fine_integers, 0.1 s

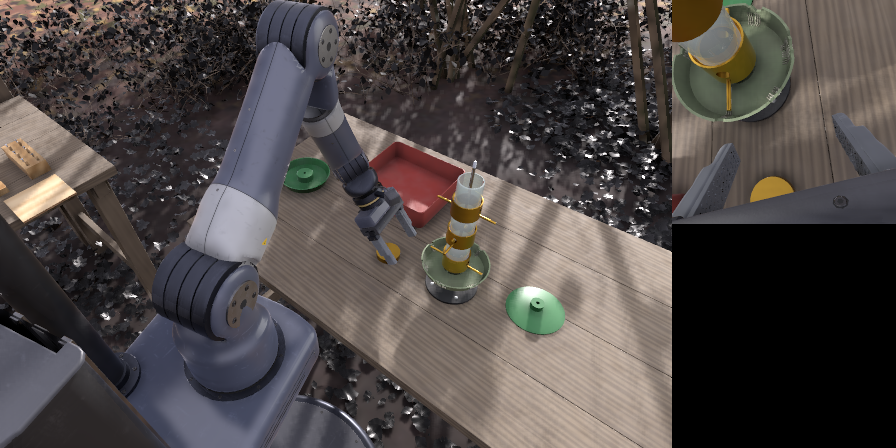R 468 -142 112, -8 -57 -82, -99 13 0, 85. Base. Camera -187 -341 881, 61 34 -71, 43 -90 -6
46836,-14178,11169,17294,-19761,5485,8488,0,0,0

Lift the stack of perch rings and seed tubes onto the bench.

46161,-16512,11977,18008,-16466,8140,8488,1,5,-1
